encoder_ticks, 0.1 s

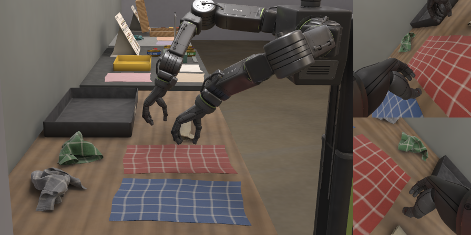R joints 99 19 -126 92 75 -50 80, 539 -55 88, -28 1 -96, 96 3 -28, 35, tips 12 16 104, 18 63 105, 4 63 105, -11 63 102, -23 65 92. L joints 93 63 -122 128 34 -49 74, 450 201 101, 0 0 -100, -96 26 0, 30, tips 13 -18 105, 17 -61 105, 3 -60 105, -11 -61 102, -23 -62 91. Torso joints 808. Base. Camera 534 1609 570, -3 -96 -27, -100 3 1
3176,2269,617,3089,2897,1479,2957,35,12,16,104,18,63,105,4,63,105,-11,63,102,-23,65,92,3112,2765,663,3503,2430,1486,2892,30,13,-18,105,17,-61,105,3,-60,105,-11,-61,102,-23,-62,91,808,0,0,2048

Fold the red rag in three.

3177,2273,617,3094,2894,1480,2959,35,13,16,104,18,64,105,4,64,105,-11,63,102,-23,65,92,3112,2764,663,3507,2429,1482,2895,29,13,-18,104,17,-61,105,3,-60,105,-11,-61,102,-23,-61,91,808,20,45,2047
